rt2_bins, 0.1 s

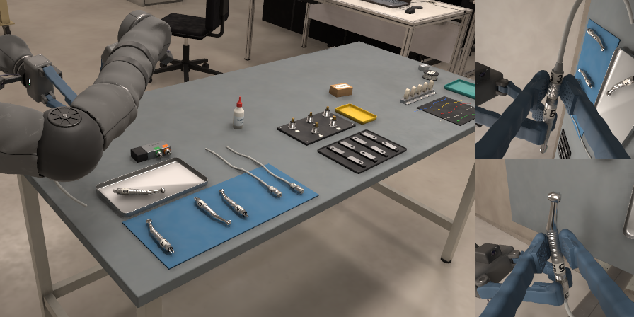R 596 -125 209, 3 66 -75, 12 -75 -65, 12. L 530 -119 199, 10 -96 -24, 7 25 -97, 15. Camera 44 -1035 678, 64 58 -50, 70 -71 7

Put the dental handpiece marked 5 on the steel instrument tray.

0 128 128 128 128 128 128 255 128 128 128 128 128 128 255
